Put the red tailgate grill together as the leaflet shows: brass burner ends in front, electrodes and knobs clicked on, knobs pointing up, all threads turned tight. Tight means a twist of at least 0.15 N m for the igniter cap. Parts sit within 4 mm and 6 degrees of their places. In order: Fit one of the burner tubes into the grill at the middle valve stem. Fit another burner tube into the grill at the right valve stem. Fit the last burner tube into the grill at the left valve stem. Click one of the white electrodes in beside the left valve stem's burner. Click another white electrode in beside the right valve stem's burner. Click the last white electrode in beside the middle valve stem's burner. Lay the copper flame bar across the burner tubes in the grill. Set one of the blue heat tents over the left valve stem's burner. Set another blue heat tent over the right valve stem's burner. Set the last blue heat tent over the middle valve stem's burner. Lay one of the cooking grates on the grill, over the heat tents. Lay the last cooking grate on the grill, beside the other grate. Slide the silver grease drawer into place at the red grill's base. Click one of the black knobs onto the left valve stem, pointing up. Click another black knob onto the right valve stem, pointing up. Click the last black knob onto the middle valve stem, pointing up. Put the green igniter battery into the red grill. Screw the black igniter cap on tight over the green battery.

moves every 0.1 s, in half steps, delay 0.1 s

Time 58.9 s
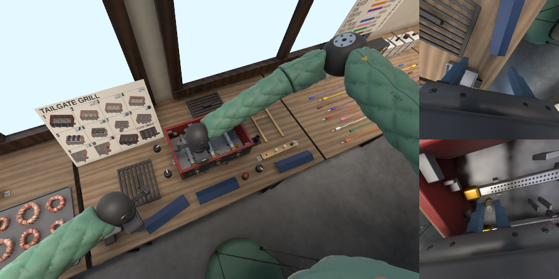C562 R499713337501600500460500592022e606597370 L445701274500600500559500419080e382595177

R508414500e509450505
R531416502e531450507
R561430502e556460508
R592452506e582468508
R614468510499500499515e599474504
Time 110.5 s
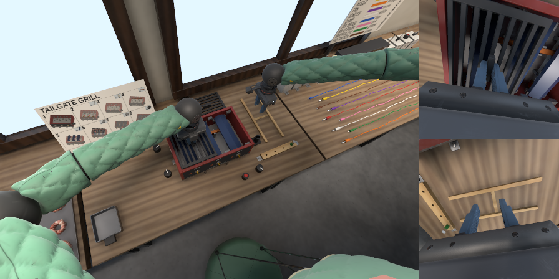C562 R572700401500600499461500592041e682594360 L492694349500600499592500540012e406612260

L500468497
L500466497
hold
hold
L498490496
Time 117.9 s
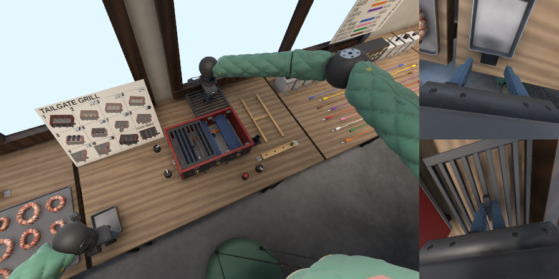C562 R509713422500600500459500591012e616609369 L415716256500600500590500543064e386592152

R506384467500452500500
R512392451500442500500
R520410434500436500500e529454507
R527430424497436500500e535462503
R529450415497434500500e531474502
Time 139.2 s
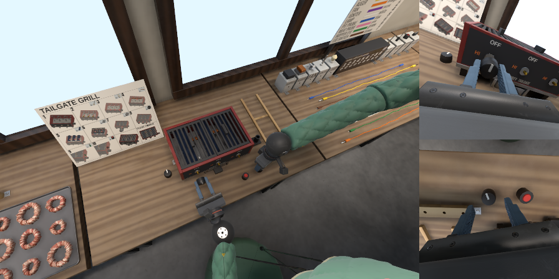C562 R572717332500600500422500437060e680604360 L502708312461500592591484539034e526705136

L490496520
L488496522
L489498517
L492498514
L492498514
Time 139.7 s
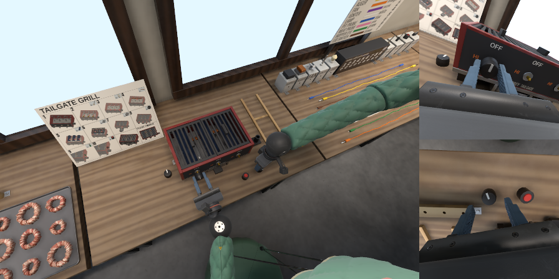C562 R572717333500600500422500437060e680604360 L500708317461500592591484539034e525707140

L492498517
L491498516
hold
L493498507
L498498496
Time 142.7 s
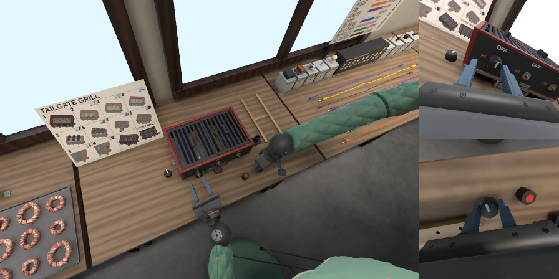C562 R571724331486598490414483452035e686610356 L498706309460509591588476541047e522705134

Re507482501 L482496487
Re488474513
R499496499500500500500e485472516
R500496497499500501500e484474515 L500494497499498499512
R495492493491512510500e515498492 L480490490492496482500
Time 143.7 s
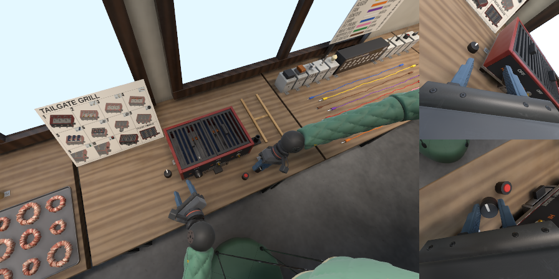C562 R566720328453585479414450492035e698608349 L482703303464547581565450558059e491703135

R479478494472546545500 L442488504465470443500e487534608
R477476495474546546500e534522466 L444490508464468448500e504538626
R476478494475542545500e508506491 L445490512465466452500
R474478493478536542500e481490518 L451492515467464459500
R473478494479532538500e475496521 L453494516466464463500
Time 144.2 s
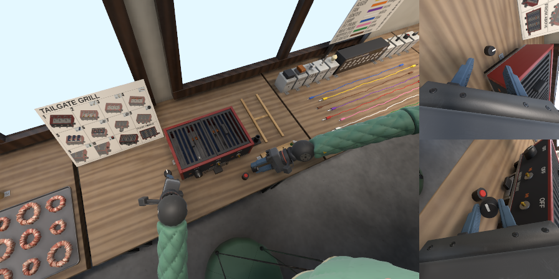C562 R561715328417555487445425537035e709613340 L467701306477582553519451585059e488710160

R473478488476532538500e489528500 L450496522462462465500
R479482494475540539500e495548487 L447492525460458466500
R487484496480534531500 L460492523469466474500e482496622
R493490496488522519500 L475494515481478485500e460488570
R496492496492512512500 L482496511488488495500e417478525
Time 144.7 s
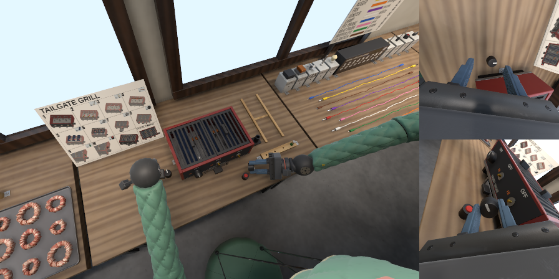C562 R556711328404526506483424563035e708619339 L456700312492598521480478596059e488713195

R496494496495510509500 L483494509493492496500e367460500
R494494497495510509500 L482498505491490495500e344446492
R491494498493510507500 L482502502490490493500e383452503
R496496499492510509500 L483500506490490493500e424464517
R499496499493510510500 L488498510493490493500e441468522
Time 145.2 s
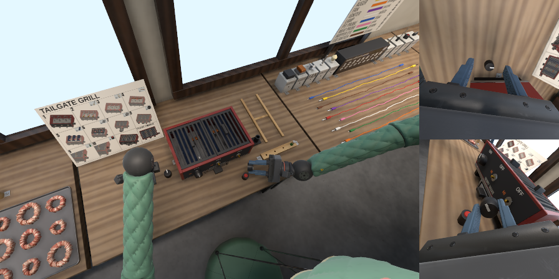C562 R554710328403520514495428569035e707623338 L452700314495599511471488595059e459703195

R499494499493510510500 L486496509491490495500e437464521
R493492499485520516500 L478500507490490493500e431458518
R487490502473534527500 L465500506488488492500e429454521
R486490503467544532500 L469502501491490495500e451466518
R486490503463548534500 L483500498494494497500e476484514
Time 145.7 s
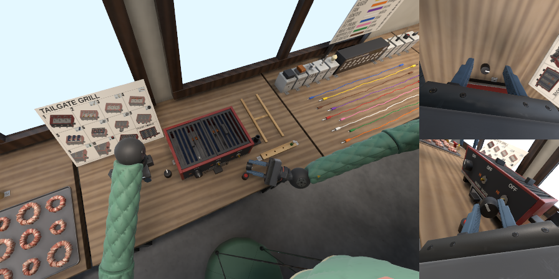C562 R553708329405507531521441578035e705630336 L446700317499600501461499592059e442693199

R490492505466546534500 Le496496510
R492496503466548534500
R490496505466550534500
R490498505467552532500
R489500506470552532500e444586473
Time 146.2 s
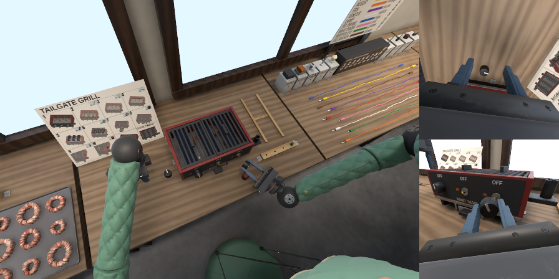C562 R550707331426497567566479572035e697650330 L445700316500600500460500592059e439691199

R487502505472552534500e435588470
R490502505478546526500e441574473
R492502503484538520500
R494500503489522512500
R499498501496508504500
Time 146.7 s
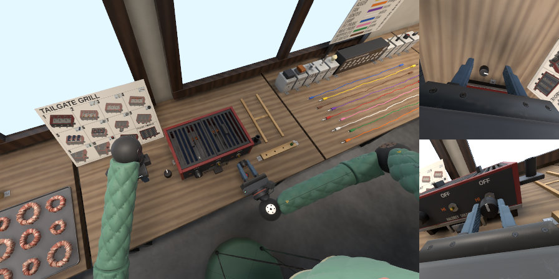C562 R547709332458500591590510541035e684670322 L445700317500600500460500592059e439691199

hold
hold
hold
hold
R496496510
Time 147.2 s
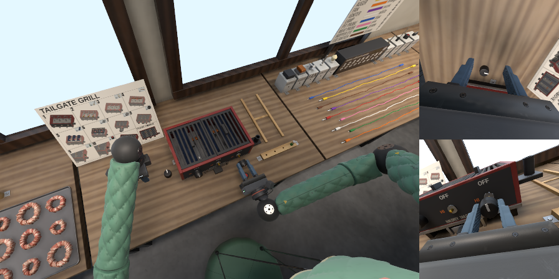C562 R547709333460500592591511540035e683671321 L445700317500600500460500592059e439691199

R492494520
R490494523
R492496520
R492496517
R494496516
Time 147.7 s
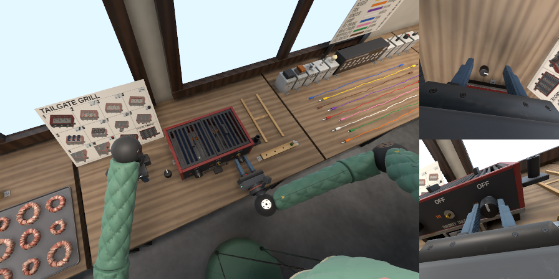C562 R545708338460500592591511540035e682670323 L445700317500600500460500592059e439691199

R491498519
R492498517
R492498514
R493498513
R499500501e493496507
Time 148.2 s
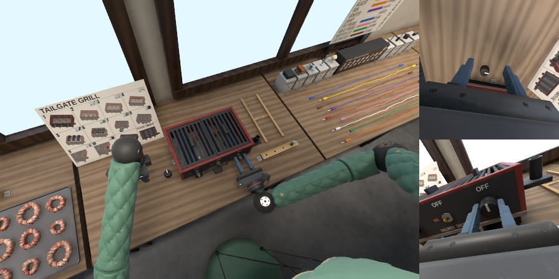C562 R545708340460500592591511540035e681670323 L446700316500600500460500592059e439691199

R502500491
R504500490500500500500
hold
hold
R500498494
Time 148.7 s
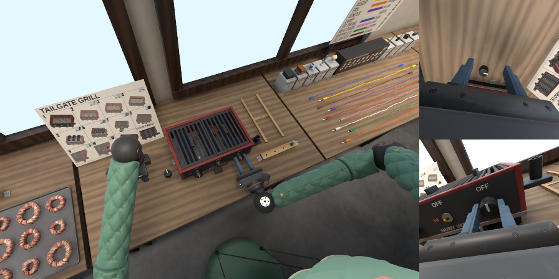C562 R545708340460500592591511540035e681670324 L445701317500600499460500592059e439691199

R500498497500500500513
R499498499
hold
hold
R504498496 L504500501
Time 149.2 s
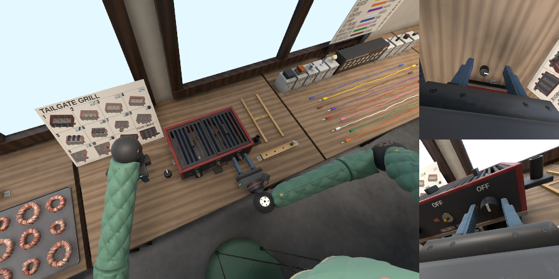C562 R544708340460500592591512540048e681670324 L445700316500600500460500592059e439691199

R512498475 L524510509e485488511
R525498458499500499500 L549524518e464474516
R555496472486500495500 L570544527e453462525
R586494501470500491500 L582560535e453458536
R604492528453502486500 L568560527501500499500e477476531
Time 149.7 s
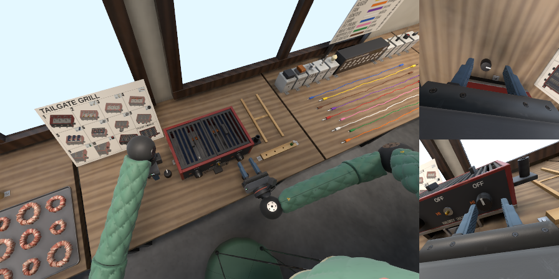C562 R552708335460507591591512539048e686669322 L456708321500600499460500592059e433687202

R608496537443502483488 L542550517
R598496536438502478500 L521528506
R592496533437502477500e577378517
R583496531438504478500e564382519
R578496531440504480500
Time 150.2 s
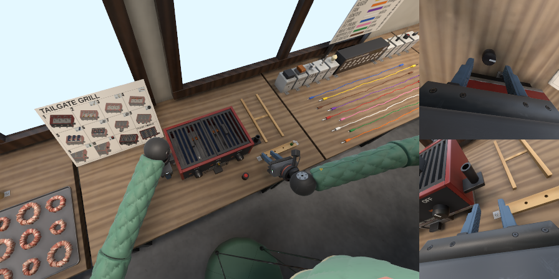C562 R579707344468559574594514530036e712641324 L464717325500600500460500592059e431685205

R573496530443504480500
R574492532443506480500
R575494537442506477500
R577494541442504477500
R577496544445504480500
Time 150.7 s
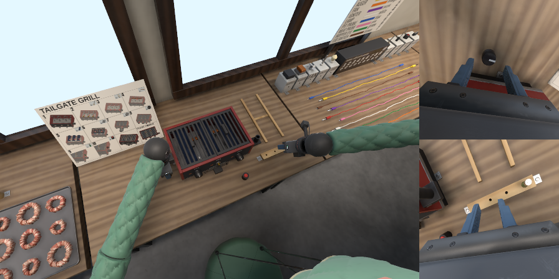C562 R598707353485592536598508520036e725616325 L464717325500600500460500592059e431685205

R580500552450506481500
R573510548458504483500
R554524533473502488500
R530528514486502492500
R513518501
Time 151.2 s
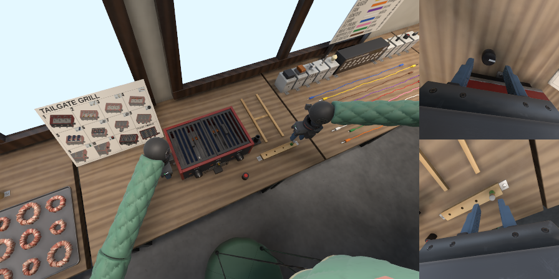C562 R616711364499600501599501515036e727607324 L464717325500600500460500592059e431685205

hold
hold
hold
hold
hold
L499500499
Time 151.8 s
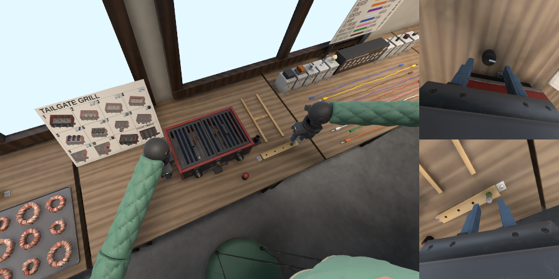C562 R617712364500600500599500514036e727608325 L464717325500600500460500592059e431685205

L499500499
hold
hold
L498518496
L497540494
L497546494
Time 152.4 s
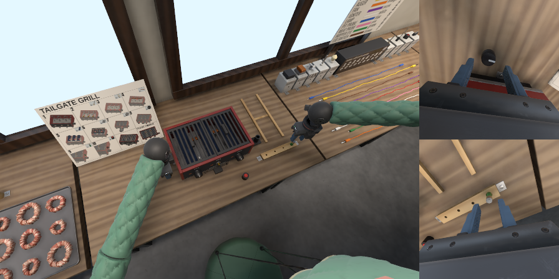C562 R617712364500600500599500514036e727608325 L464718325500600500460500592059e432685204

L497536497
L499528499
L500522497500500500460
L500510497500500500460
L500502497501500501460
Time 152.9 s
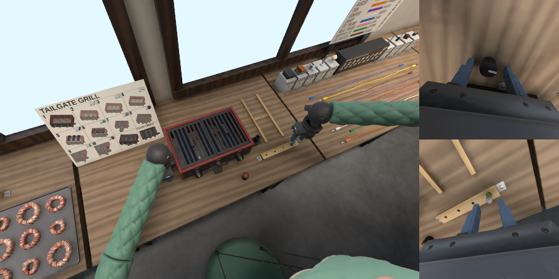C562 R617712364500600500599500514036e727608325 L464728325500600500460500592059e433687202

L500498497501500501460
L498498496500500500490
L497498497500500500490
L497494497501500499490
L500478492504500501500
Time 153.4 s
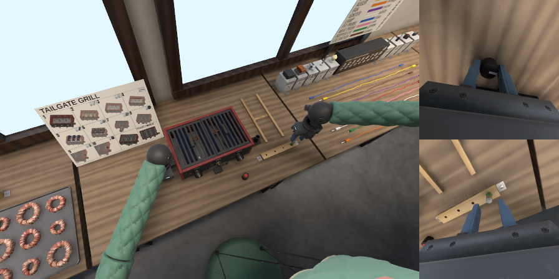C562 R617712364500600500599500514036e727608325 L464729325500600500460500592035e433687202

L502458480510500504500
L510442457522498509500
L517434434533498514500
L529434424545498519500e487490390
L544438429553498522500
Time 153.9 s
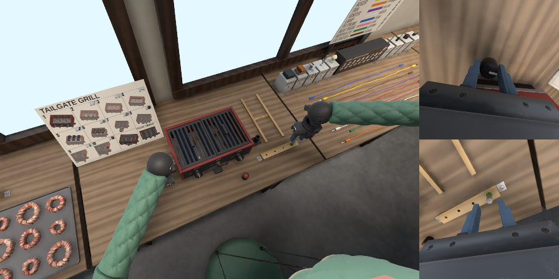C562 R617712365500600500599500515036e727608325 L465720319495599511460488591035e429684190

L564450442559498524500
L580462460562498524500
L589478484560498523500
L591486502560498523500
L593492515560498523500
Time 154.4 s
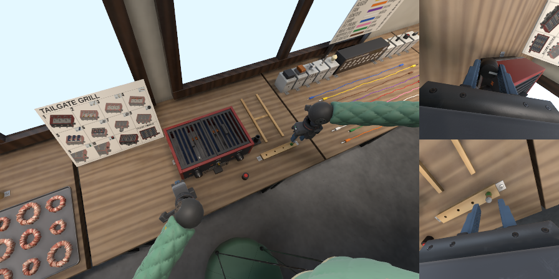C562 R617712364500600500599500514036e727608325 L483706304474575560467434568035e435687164

L593498523560500523500
L599502531562500524500
L599504540558500523500e606556508
L598508544552500521500e588548537
L591510549545500517500e574540552
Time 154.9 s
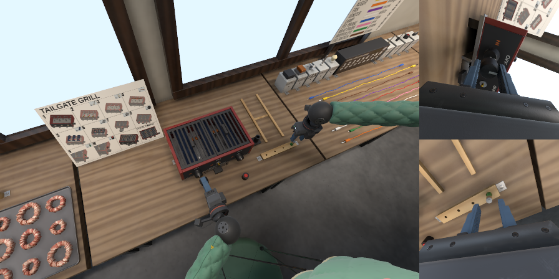C562 R617712364500600500599500514036e726608325 L508706312461528588484404523035e462701157

L574510544534502513500e563534553
L551506536522502509500e544524546
L523502519510500504500e520512532
L507498507e509506519
Le503502508
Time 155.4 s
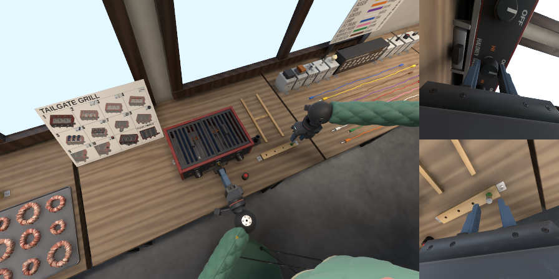C562 R617712365500600500599500514036e726609325 L524708322460500592495400497035e476708167

L500498497
hold
L496498507
L492498517
L490498523
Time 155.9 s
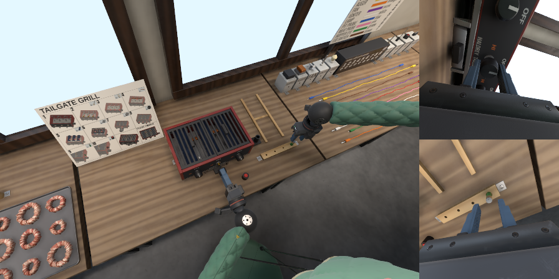C562 R617712364500600500599500514036e726608325 L524708323460500592494400497035e476708168

L490498520
L489498517
L492496514
L491496516
L489498517
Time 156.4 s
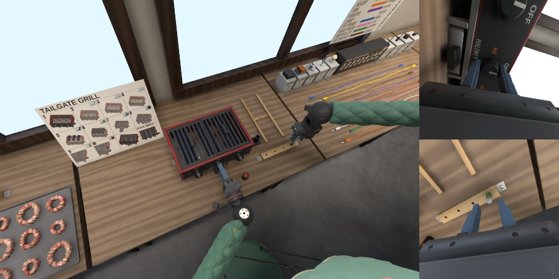C562 R617712364500600500599500514036e726608325 L522708329460500592495400497035e476709172

L491498516
hold
L495498506
L500498494
L501498490
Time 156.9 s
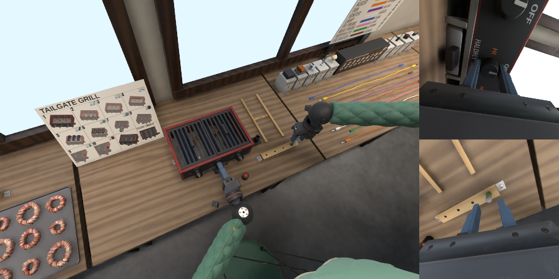C562 R617712364500600500599500514036e726609325 L522708330460500592494400497035e476709173

hold
R500494494
hold
hold
hold
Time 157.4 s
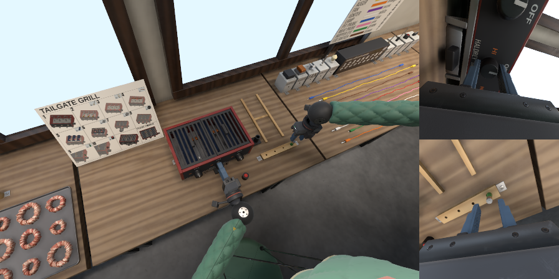C562 R617712365500600500599500514036e726608325 L522708330460500592494400497035e476709172

R500514497
R500528497
R500530497
R499522499
R498518496 L500498494
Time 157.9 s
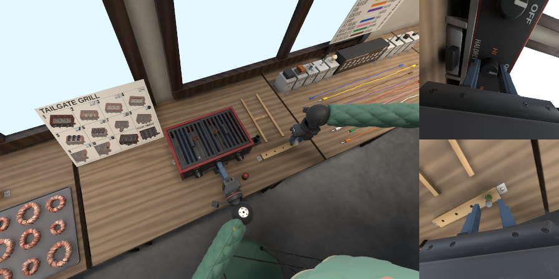C562 R617717365500600500599500514036e725610326 L522708330460500592494400497035e476709172

R498514496500500500464 L500498497500500500513
R498508496
hold
hold
L499498499
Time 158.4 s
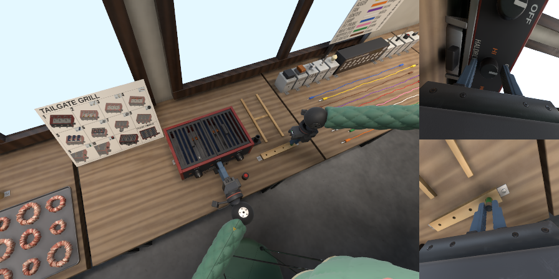C562 R617721364500600500599500514014e724612326 L522708329460500592494400497048e476709172

hold
R499492499 L500498494
R499474499 L509498476
R496448496 L511496456499500499500
R479420497e500476508 L481488444487500493500e479488461
R457406496e488480519 L441480446473500488500e457478455
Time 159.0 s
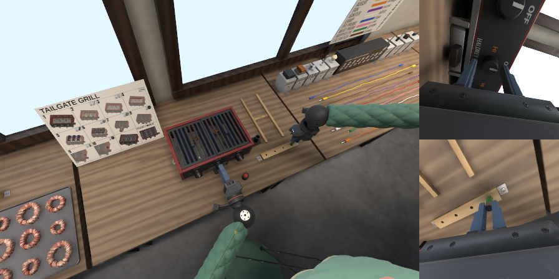C562 R617718365500600500599500514013e725610326 L523709327460500592494400498048e476709168

R435410494 L415478454458500483500e454476458
R420422489 L408478458451500479500e442472477
R412434489500496500500 L413482461447500475500e427470503
R406440487500492500500 L418484462442500474500e417466525
R400450484500490500500 L425486461441500476500e418466539
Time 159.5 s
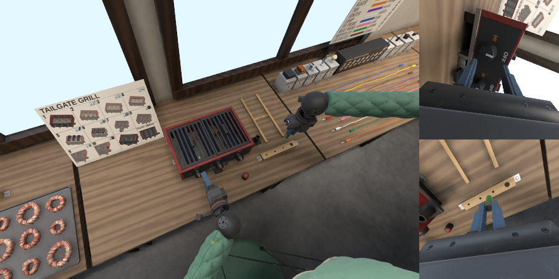C562 R600695363500600500599500516013e718609334 L503704313463540584478408534048e461701159

R395454484500490500500 L425484461439500474500
R397464484500492500500 L423484456438500473500
R403472484 L422482455437500474500
R424482485 L417480454437498474500
R446488488 L410478453437498474500
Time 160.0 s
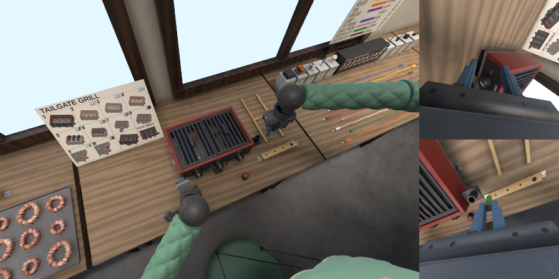C562 R574685360500600500597500522013e698615347 L484700303479584550461446575048e441691168

R470496494 L410478456444500475500e424446544
R483500495 L406478457450500478500e393410537
R493500496 L419484466463498485500e395402526
L438490476476498491500e421416515
L465496484486498495500e458452510
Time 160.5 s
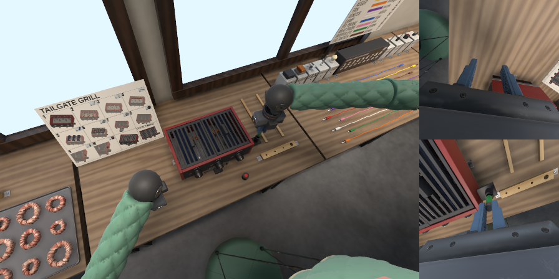C562 R565684358500600500597500523013e690617351 L461696292498600506455493589048e418673175

Le483482509
hold
hold
hold
hold
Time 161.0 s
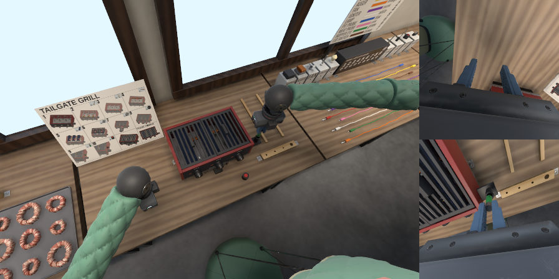C562 R565684358500600500597500523013e690617351 L457695291500600500455500589048e412666175

R501506499
R501514499
R501516499
R501514499
R503508497
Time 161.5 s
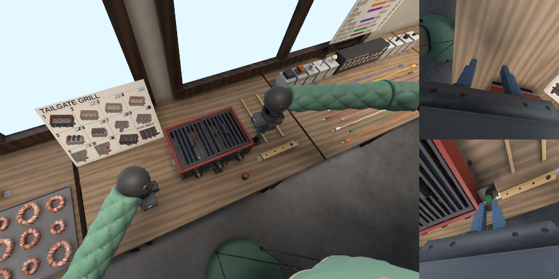C562 R565687358500600500597500523013e690618351 L457695291500600500455500589048e412666175

hold
hold
L500498500
hold
R503502497
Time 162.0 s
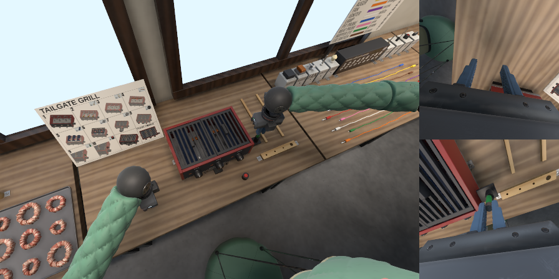C562 R565687358500600500597500523013e690618351 L457695291500600500455500589048e412666175

R503496497
R503494497
R503496497
R503502497
R503508497
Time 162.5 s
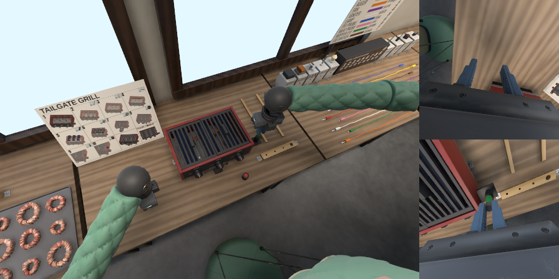C562 R565687358500600500597500523013e691618351 L457695291500600500455500589048e412666175

R503506497
hold
hold
R501516499e490502505
R501532499
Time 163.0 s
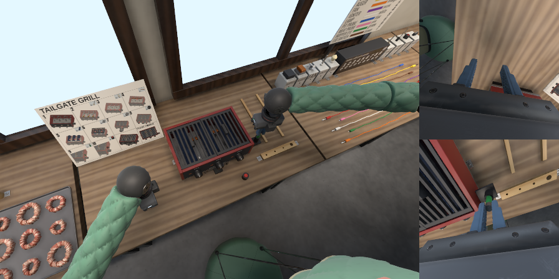C562 R565688358500600500597500523013e691619351 L457695291500600500455500589048e412666175

R501534499
R501526499
R501514499
hold
hold
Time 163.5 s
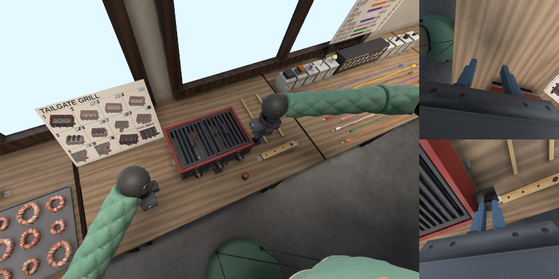C562 R565696358500600500597500523013e690621350 L457695291500600500455500589048e412666175

hold
R501496499501500499516
hold
R501498499500500500500
R501498499
hold
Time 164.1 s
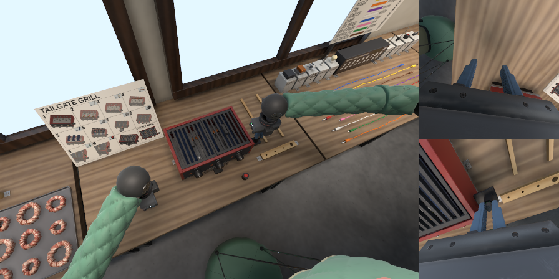C562 R565696358500600500597500523013e690621350 L457695291500600500455500589048e412666175

hold
R501486496
R498466493500498500500
R492460471500490500500
R480474433500478500500
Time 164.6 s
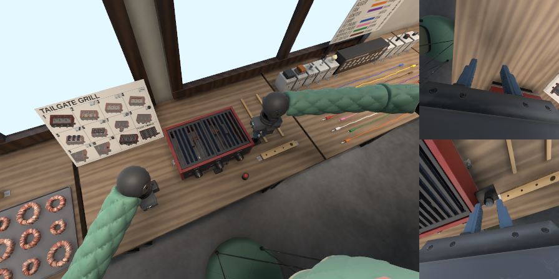C562 R565692357500600500597500524029e690620351 L457695291500600500455500589048e412666175

R472496403500464500526
R467518391500452500500
R470542399500448500500
R471562408500444500500
R477572425500448500500
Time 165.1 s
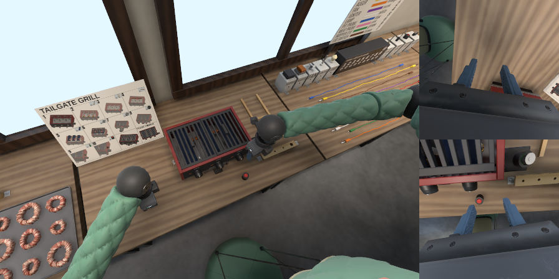C562 R558694335500600500584500554055e682625353 L456695291500600500455500589048e412666175

R482576443500458500500
R490566464499472501500
R495550479499482501500
R500532492500490500500
R503518497
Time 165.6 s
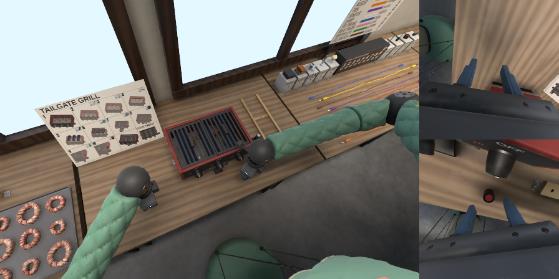C562 R554713322500600500561500579055e674634353 L456695291500600500455500589048e412666175

R501508499500498500500
R501502499
hold
R503498500
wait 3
R504498498
hold
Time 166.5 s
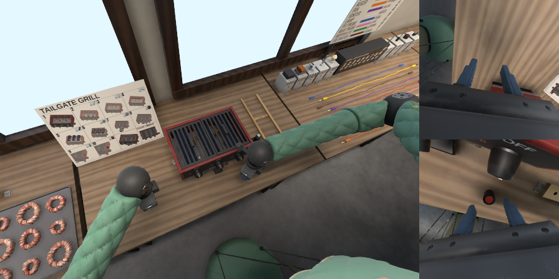C562 R554715322500600500560500580055e673635352 L456695291500600500455500589048e412666175

hold
hold
R503520497
R503540497
R503544497
